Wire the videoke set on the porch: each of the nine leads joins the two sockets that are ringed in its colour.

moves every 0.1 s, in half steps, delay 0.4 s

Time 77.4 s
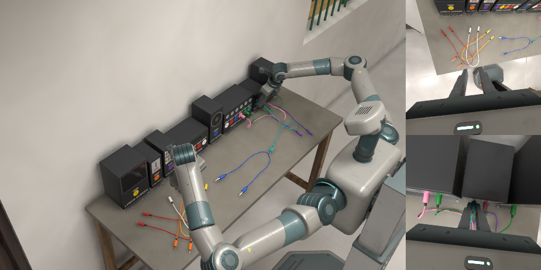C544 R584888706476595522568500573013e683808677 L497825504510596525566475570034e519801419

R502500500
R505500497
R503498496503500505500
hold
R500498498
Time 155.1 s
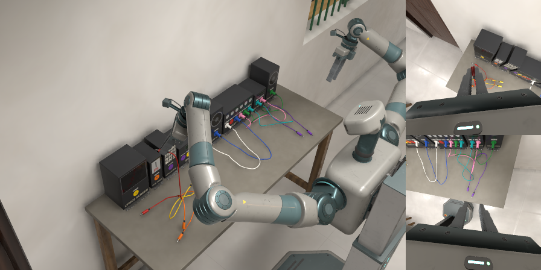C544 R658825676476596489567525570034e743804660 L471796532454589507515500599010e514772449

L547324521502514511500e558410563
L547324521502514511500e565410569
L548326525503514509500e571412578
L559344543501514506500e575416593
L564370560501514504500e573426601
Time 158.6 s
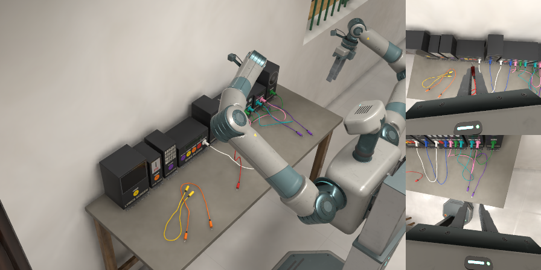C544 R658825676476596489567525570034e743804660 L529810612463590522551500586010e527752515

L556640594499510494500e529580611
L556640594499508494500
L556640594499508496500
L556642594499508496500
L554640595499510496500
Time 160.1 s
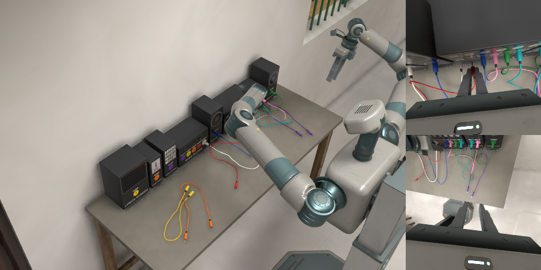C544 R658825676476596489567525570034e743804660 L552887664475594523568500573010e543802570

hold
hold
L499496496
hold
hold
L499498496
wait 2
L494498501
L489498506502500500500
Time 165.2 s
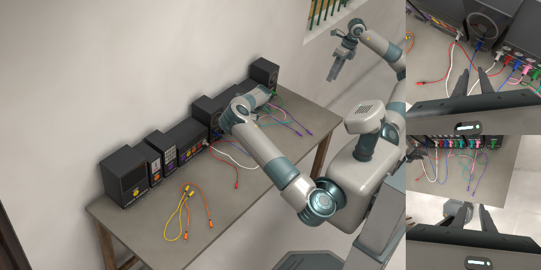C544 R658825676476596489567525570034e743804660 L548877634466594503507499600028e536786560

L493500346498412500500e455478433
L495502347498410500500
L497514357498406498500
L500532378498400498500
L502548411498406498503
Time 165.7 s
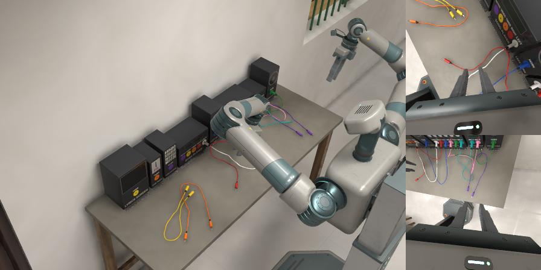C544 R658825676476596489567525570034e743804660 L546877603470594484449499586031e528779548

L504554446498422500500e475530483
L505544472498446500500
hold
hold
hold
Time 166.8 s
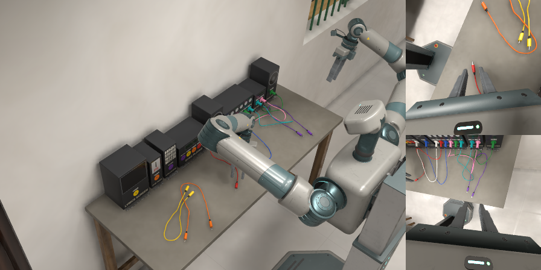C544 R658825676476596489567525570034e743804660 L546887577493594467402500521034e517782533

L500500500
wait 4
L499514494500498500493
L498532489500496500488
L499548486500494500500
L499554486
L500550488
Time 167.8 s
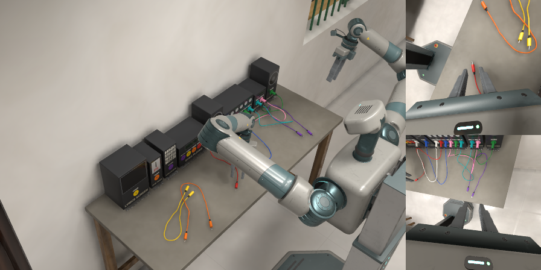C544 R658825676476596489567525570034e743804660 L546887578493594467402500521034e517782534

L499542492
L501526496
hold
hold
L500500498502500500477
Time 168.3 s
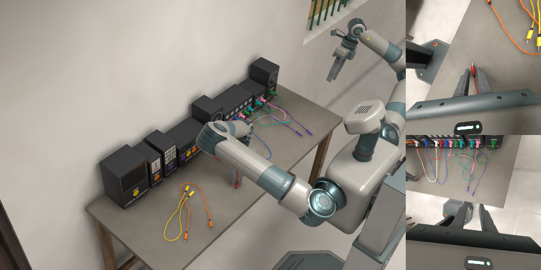C544 R658825676476596489567525570034e743804660 L546896576494594466402500518022e515787535

hold
hold
hold
hold
hold
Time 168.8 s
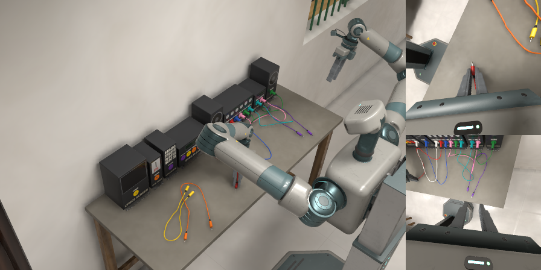C544 R658825676476596489567525570034e743804660 L546899576494594466402500518010e515790535

L498476498500506500500
L496450497500516500500
L491414503500534500500e515444486
L486394512500550500500e519434485
L470402531500574500500e521444494
L454426551498594500500e516466501
L441456569498606502500e509490508
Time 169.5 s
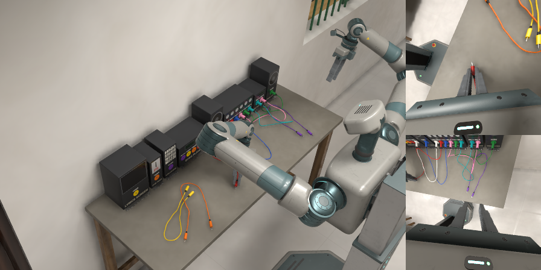C544 R658825676476596489567525570034e743804660 L546895576492594467403500523010e515788535

L433478579500612502500e501504506
L432492585500614502500e494512501
L431498587502616500500e487518492
L433498587502616500500e481520482
L435498588502616500500e476524475
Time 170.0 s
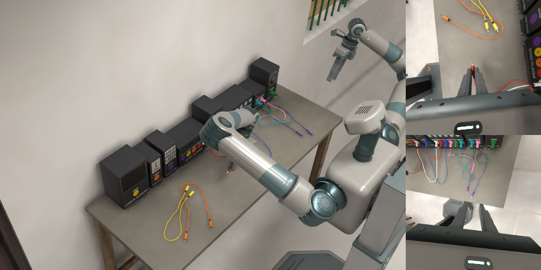C544 R658825676476596489567525570034e743804660 L538879585476594476430500572010e518778533

L437498588502616500500e472528473
L440502587502614500500e471534470
L440520585502606502500
L441538577502594502500
L450548560502570502500
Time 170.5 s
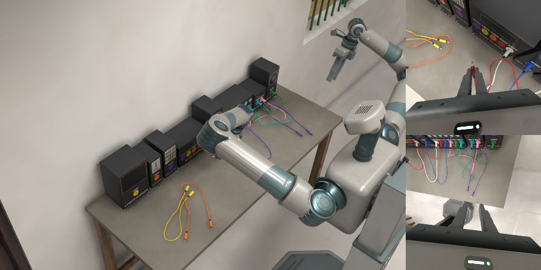C544 R658825676476596489567525570034e743804660 L524879602467594501503500600010e516781531

L462546542502544500500
L480532523502524500500
hold
L498504502
hold
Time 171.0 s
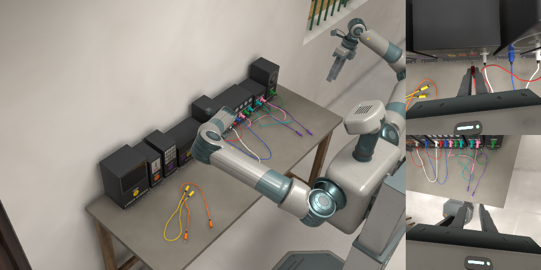C544 R658825676476596489567525570034e743804660 L513885618474594521563500577010e510790527

hold
hold
L496498501
L491498506
L486498510
L483498513
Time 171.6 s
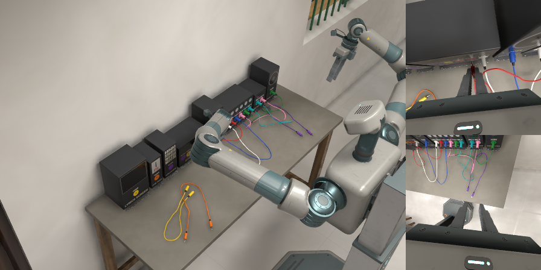C544 R658825676476596489567525570034e743804660 L511888620475594523569500573010e509794527

L481498517
L476496520
L471498523
L471498525
L474498522
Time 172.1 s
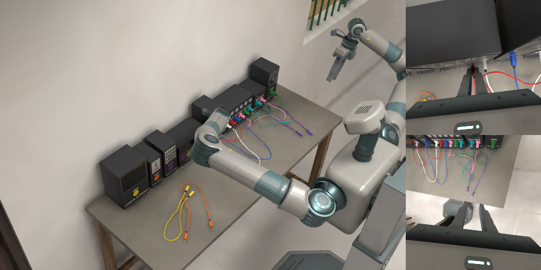C544 R658825676476596489567525570034e743804660 L509888622476594523569500573010e509795528

L479500516
L489500506
L498500498
L501500494
hold
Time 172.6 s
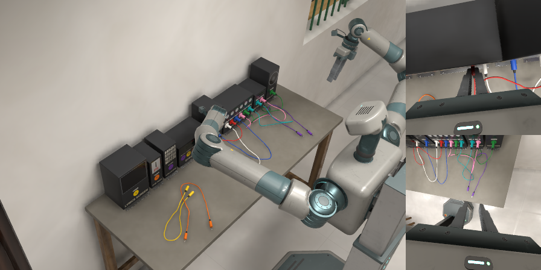C544 R659824675476596489567525570034e743804660 L507888624478595521568500573010e510797530

hold
hold
hold
hold
L500498498500500500512
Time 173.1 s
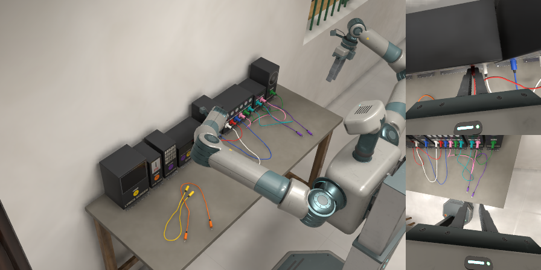C544 R658825676476596489567525570034e743804660 L507888624476594523568500573010e510796529

hold
hold
hold
L505484493500502500500
L513462486500508500500
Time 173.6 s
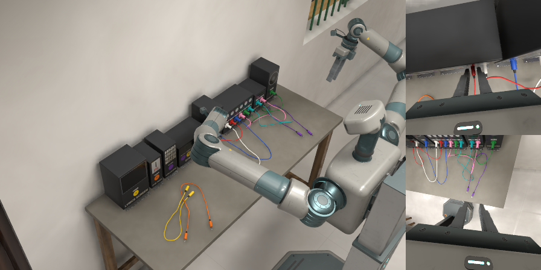C544 R658825676476596489567525570034e743804660 L507888624475594523569500573022e510796529

L529436475500524500508e494460464
L552418459502550500500e487452439
L573418444502576500518e479456415
L587428433500596500500
L585444434500598500504
L573458444500584500500
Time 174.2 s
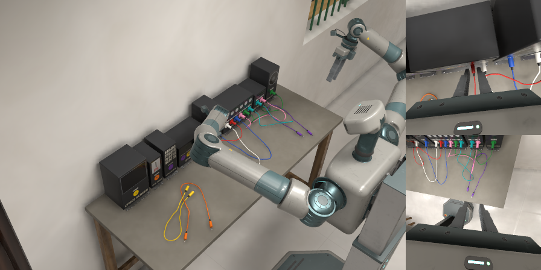C544 R658825676476596489567525570034e743804660 L509884623476594524572500570024e509793526

L552472461500560498500
L531484477500534498500
hold
hold
hold
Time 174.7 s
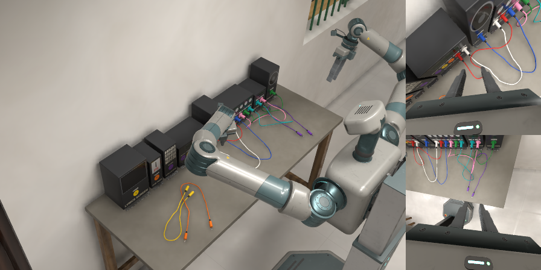C544 R658825676476596489567525570034e743804660 L524870611493594534598501519046e505787509

hold
B500501500
B500507500
B500519500
B500533500
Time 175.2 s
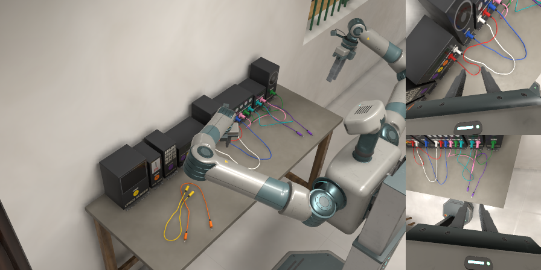C544 R658825676476596489567525570034e743804660 L528868609499594534600500505046e504788506

B500545500
B500554501
B500560501
B500562500
B500560500
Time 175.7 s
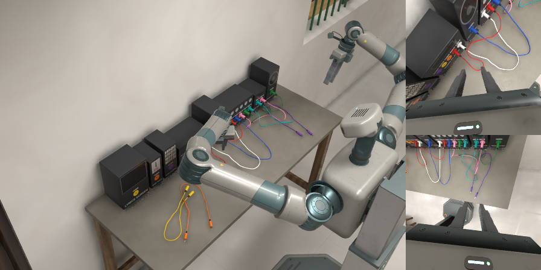C544 R652825669476596489567525570034e737804654 L521868602498594534600500505046e499788500

B500555501
B500547501
L502498500 B500537500
B500525500
B500511500
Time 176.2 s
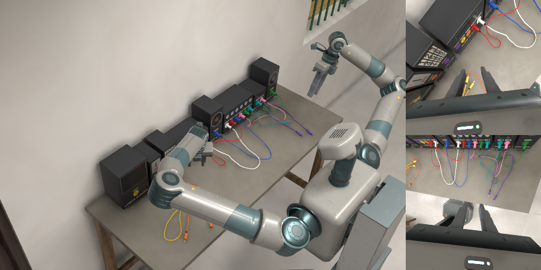C544 R629824645476596489567525570034e716804631 L498868577499594534600500505046e477788477

hold
hold
L506516501 B500501500
L502536498
L502560498500500500500
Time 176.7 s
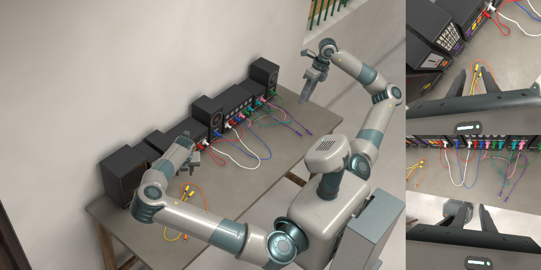C544 R618824634476597489567524571034e703804618 L488868566499594535600499505046e465788464

L506570503
L509566506
L508552503
L504532499
hold
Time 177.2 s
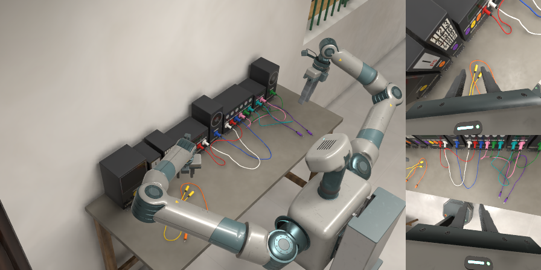C544 R618824634476596489566525571034e703804618 L488875567499594534600500505046e464790465

hold
hold
hold
hold
L500498498
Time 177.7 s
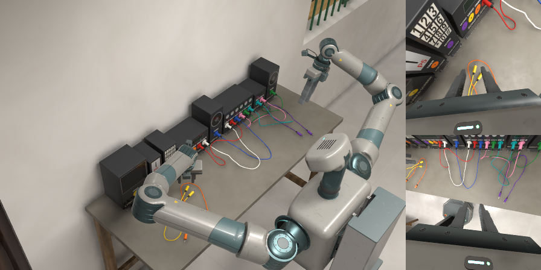C544 R619825634476596489567525570034e703804618 L490883568498594534600500505046e463796468

hold
L500498500
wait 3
L502508498500508500494
L502520500500516502482e499510506
L504536503500526500500
L503548505500534500491
L505552505500536500500
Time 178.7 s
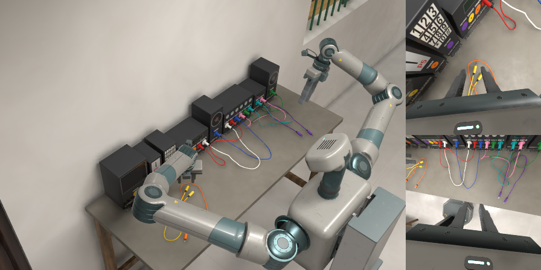C544 R619825634476596489566525570034e703804618 L490883568498594534600500505046e464796468

L503552505500532500500
L502546502502522500500
L502542500
L500528498500506500500
L500514498
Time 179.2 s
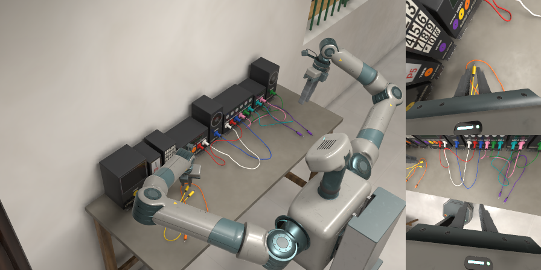C544 R619825634476596489566525570034e703804618 L490891569504594533599500488019e463801469

hold
L503502496500500500481
L501500496
hold
hold
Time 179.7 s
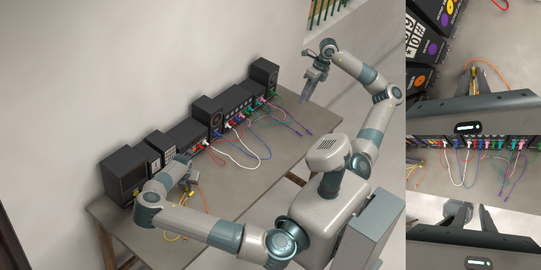C544 R619825634476596489566525570034e703804618 L490898570507594533597500478019e462807471

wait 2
L500474498500492500500
L496446497500482500500e505462497
L483408491502466500500e506440487
L465390479502454500500e506426469
L434404460502442500500
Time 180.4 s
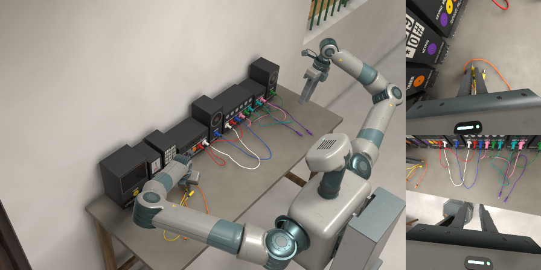C544 R619825634476596489566525570034e703804618 L490898570508594533597500477010e462807470

L403430442504436501500
L383462430504432501500
L372482422504434501500e488492419
L368494419504434501500e491496425
L368498421504436503500
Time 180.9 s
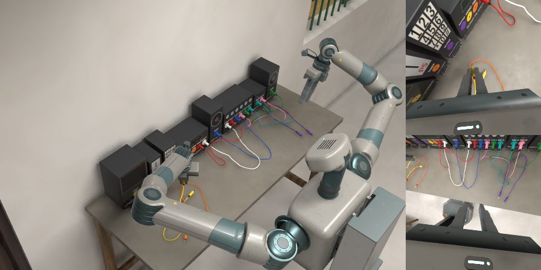C544 R619825634476596489566525570034e703804618 L486883568499594535600501501010e463796466

L371516436503436505500
L382536456503438505500
L408548481502448502500
L437548499502462502500
L466532506
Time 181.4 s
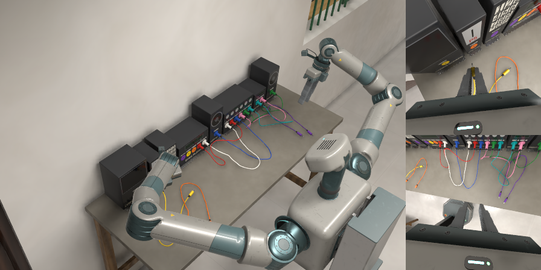C544 R619825634476596489566525570034e703804618 L461879553483593533589500545010e461793449

hold
hold
hold
hold
hold
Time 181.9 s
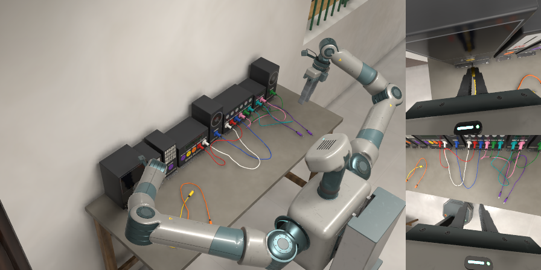C544 R618825634476596489567525570034e703804618 L443887549472592527570500572010e460798449

L496500499
L494500501
L489498504
L489498506
L488498508
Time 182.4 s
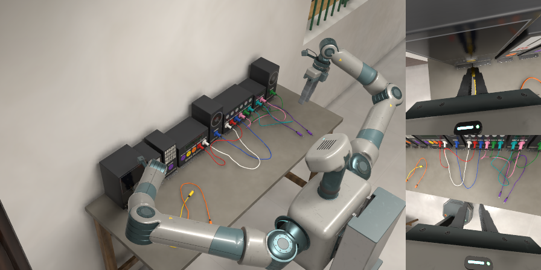C544 R619825634476596489566525570034e703804618 L443887549471592527569501573010e460799450

L490498508500498500500
hold
hold
L496498501502500500500
hold
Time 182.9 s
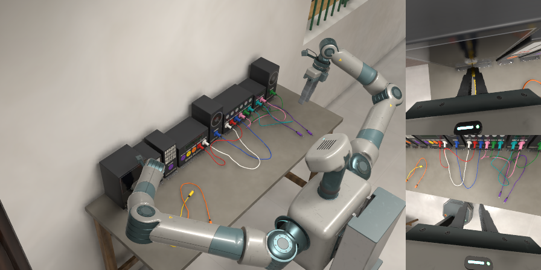C544 R619825634476596489566525570034e703804618 L441888550471592526569501573010e460799451

L496498501
hold
L491498506
L485498514
L478498520
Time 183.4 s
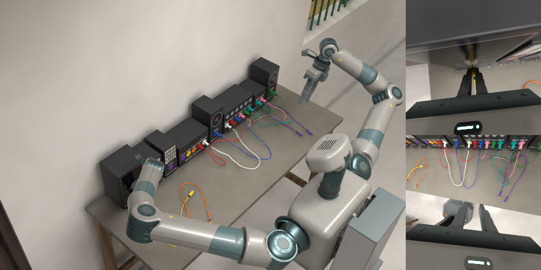C544 R619825634476596489566525570034e703804618 L440887551472592526568500573010e460799452

L473498526
L471498527
hold
L485498514e501496504
L496498501
L503498496
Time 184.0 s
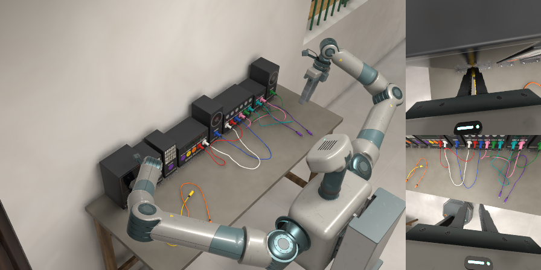C544 R619824634476596489566525571034e703804618 L439887552473593525568500573010e460800454

hold
hold
hold
hold
hold
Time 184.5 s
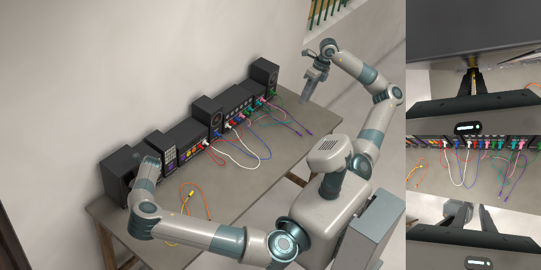C544 R619825634476596489567525570034e703804618 L439888552472593525568501573010e460799455

L502496500502500500511
hold
hold
hold
L503496496500502500500
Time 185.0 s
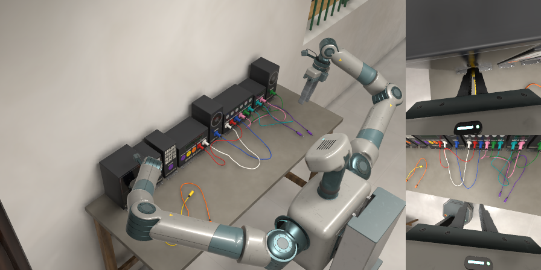C544 R619825634476596489567525570034e703804618 L439888552472592526568501573010e460799454

L510478492500506500500
L520458489500510500504
L548442491500520500500
L578440496498530500506
L608454507498540498500
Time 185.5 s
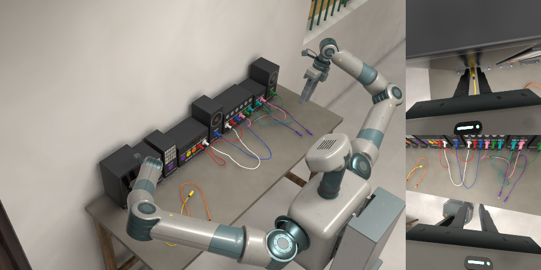C544 R619825634476596489566525570034e703804618 L439887552472592526568500573021e460799453

L625476517496544497505e506478511
L634490524496546497500e507484528
L637498527496546497505e509484540
L640498525496548497500
L640500525496548497505
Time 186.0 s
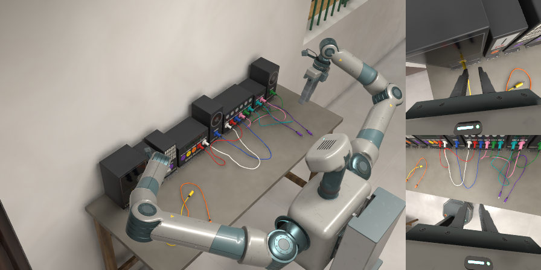C544 R619825634476596489566525570034e703804618 L450878552476592530578501562031e461794449

L634508524496552497500
L622520522496556497500
L591530514498554498500
L556536506498548498500
L528528501500532498500
